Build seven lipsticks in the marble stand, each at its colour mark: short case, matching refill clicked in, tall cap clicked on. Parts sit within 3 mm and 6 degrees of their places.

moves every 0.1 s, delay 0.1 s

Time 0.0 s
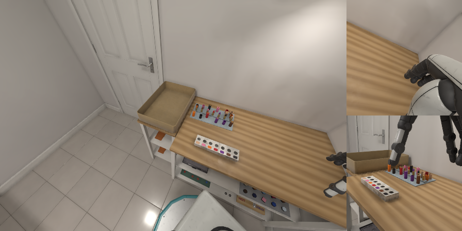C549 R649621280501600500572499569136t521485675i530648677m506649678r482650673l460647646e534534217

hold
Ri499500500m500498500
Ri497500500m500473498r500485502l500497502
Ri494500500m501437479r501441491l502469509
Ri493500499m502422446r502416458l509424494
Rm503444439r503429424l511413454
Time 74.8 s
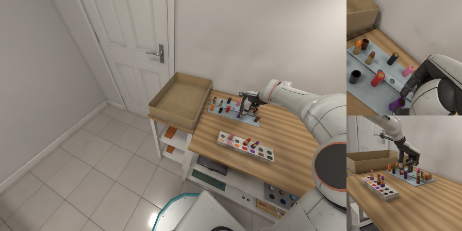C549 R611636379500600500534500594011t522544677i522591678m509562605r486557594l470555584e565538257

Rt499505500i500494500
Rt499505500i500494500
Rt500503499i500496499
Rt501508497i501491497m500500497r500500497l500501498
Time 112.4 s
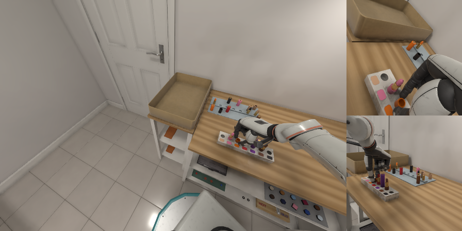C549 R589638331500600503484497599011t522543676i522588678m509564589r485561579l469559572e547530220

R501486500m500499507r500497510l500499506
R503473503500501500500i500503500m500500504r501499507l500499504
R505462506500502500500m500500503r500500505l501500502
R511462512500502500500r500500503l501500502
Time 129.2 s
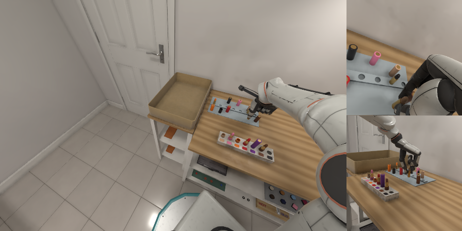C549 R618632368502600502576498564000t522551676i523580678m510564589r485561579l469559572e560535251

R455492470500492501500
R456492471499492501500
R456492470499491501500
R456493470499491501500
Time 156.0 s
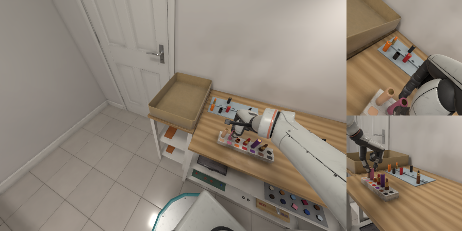C549 R580628336501600504534495594006t521546676i522582679m509564589r486561580l469560572e544531207

Rt500499500i500501500
R500500499t500498500i500501500
Rt500498500i500502500
Rt500495500i499507499m500499502r500499502l500499502
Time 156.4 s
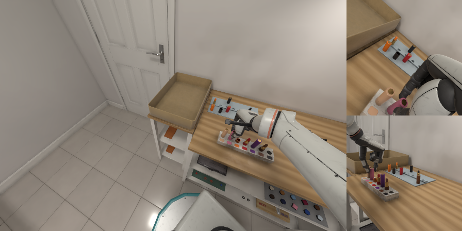C549 R580628335501600504534496594010t521543677i523584679m509564589r486561580l469560572e544531207

R501499499t500490500i498515499m500501505r500500505
R501494500i499513499m500499507r500498505l501497507
R500488500t500495500m499498511r500497509l502496506
R500480503t501500500l501498507
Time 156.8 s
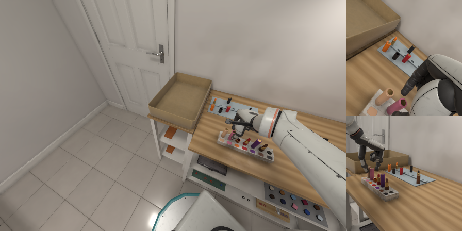C549 R580626335501600504534495594026t521534677i521598678m510564595r486559585l469557577e544531207

R500474508500499500500m499501505r500499507l501499505
R500476521500497500500t500501500m500500503r500500503l500501504
R499486534499496500500m500500503r500500503l501500503
R498497544499495500500m500500503
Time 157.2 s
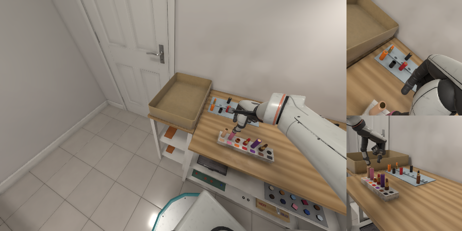C549 R580617342501600504531495595025t521534677i522599678m509562602r486557592l469556583e544531208

R498504548500494500500m500500502
R498508550500494501500m500500502
R498508550500494501500
R498508550501494500500
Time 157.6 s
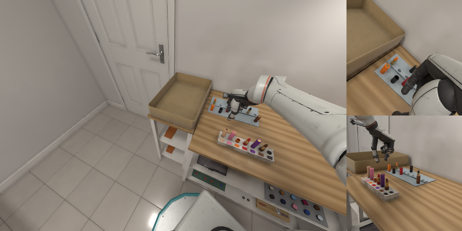C549 R579619363501600501523499597025t521535677i522599678m509562605r486557594l470555585e550530228

R498508550502494500500
R498509549502494501500
R499508549501494500500
R499508549501494500500
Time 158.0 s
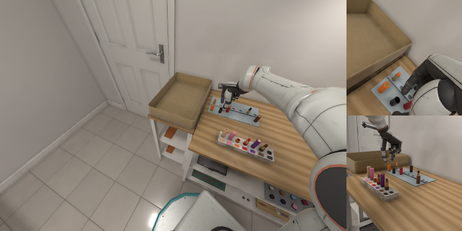C549 R578622384500600500513500599025t521535677i522599678m509562605r486557594l470555585e555534250

R498508549501494500500
R498507544502496501500
R498505537502497501500
R499504526502498500500
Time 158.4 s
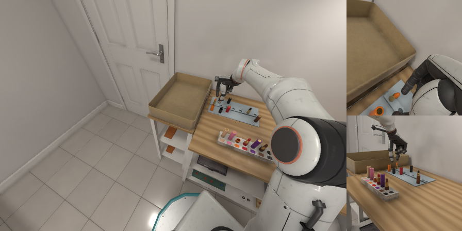C549 R577626404500600499505501600025t521535677i522599678m509562605r486557594l470555585e559544270

R499504515
R500502505
hold
R501499499
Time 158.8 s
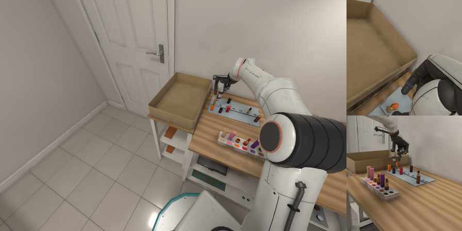C549 R577628411500600499504501600025t521535677i522599678m509562605r486557594l470555585e560549277

hold
Rt500502500
R500504499t500505500i499496500
R500510499
R500518499t500504500i500496500
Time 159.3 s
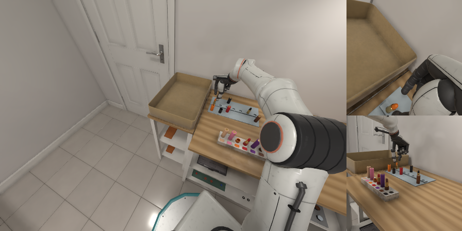C549 R577628411500600500504500600022t521536677i522599678m509562605r486557594l470555585e560549277

R500521499t500504500i500495500
R500519498t500504500i500495500
R500512498t500504500i500495500
R501505498t500504500i500495500
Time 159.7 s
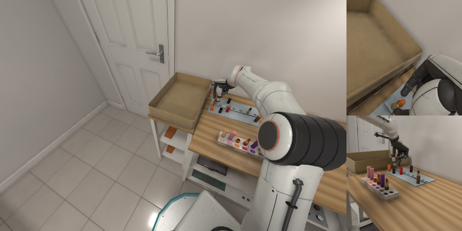C549 R577636411500600500504500600015t521541677i522594678m509562605r486557594l470555585e561551279

Rt500504500i500495500
Rt500504500i501495500
Rt500504500i501494500
Rt500504500i501495500
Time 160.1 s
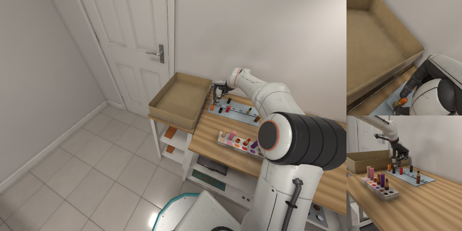C549 R577639411500600500504500600007t522547677i522587678m509562606r486557594l470555585e561551279

Rt500504500i500495500
Rt500501499i500498499
Rt500507497i501492497m500500497r500500498l500500498
Rt501514495i502486495m500499495r500500496l501500496
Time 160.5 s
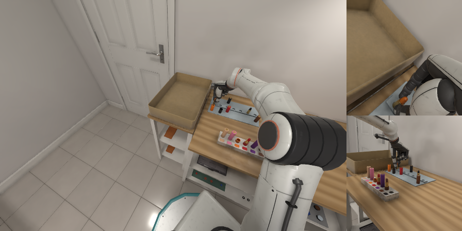C549 R577639411500600500504500600002t522549677i523583679m509562606r486557594l470555585e561551279

Rt501518495i502484495r500500496
Rm500500495r500500496l501501496
Rt502516495m500500495r500500496l501501496
Ri503484494r500500496
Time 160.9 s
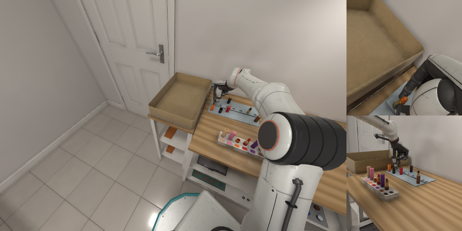C549 R577639411500600500504500600000t521551676i522582678m509561601r486557589l470556580e561551279

R499498499m500500496r500501496l500501497
Rm500500496r500501496l500501497
hold
Rm500500496r499501496l500501497
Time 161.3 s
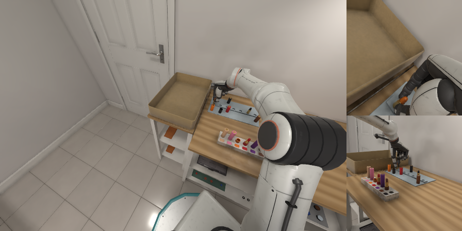C549 R577639411500600500504500600000t521550676i523582678m509562595r486558584l470557576e561551279

hold
R500496498m500501496r499502498l500501498
R500490499
R500483495m500502498r500502499l500501499
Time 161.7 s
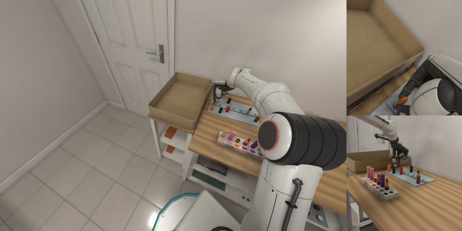C549 R577638411500600500504500600000t521550676i523582678m509562591r486559581l469558573e561551278

R501478486
R504478474
R507482461
R508488451
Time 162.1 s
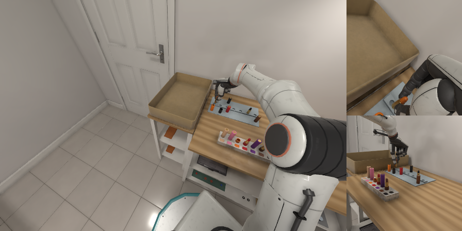C549 R578630405500600501505499600001t521550676i523582678m509564589r486560580l469559572e560546272

R508492447500500500500
R508494446
R508494446
R508494448
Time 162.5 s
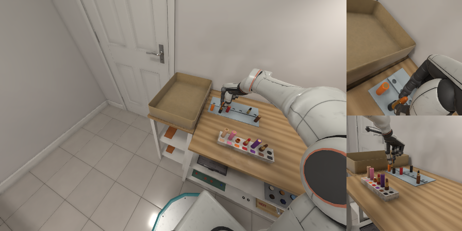C549 R581627384501600503505497600001t521550676i523582678m509564589r486560580l469559572e558535253

R508495447
R508495446
R508495446499500500500
R509494447
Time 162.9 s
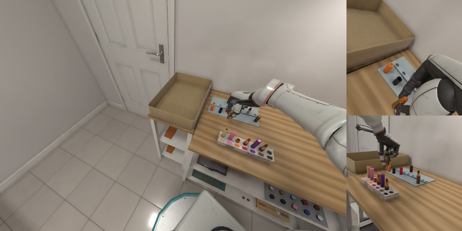C549 R584624362501600503505497600001t521550676i523582678m509564589r486560580l469559572e553530234

R509495447
R508498450
R506504456
R505508466
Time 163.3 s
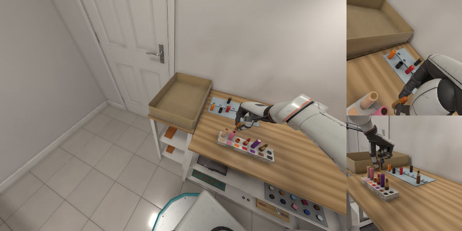C549 R588623340501600504505496600001t521550676i523582678m509564589r486560580l469559572e546530216

R503510481
R502509492
hold
hold
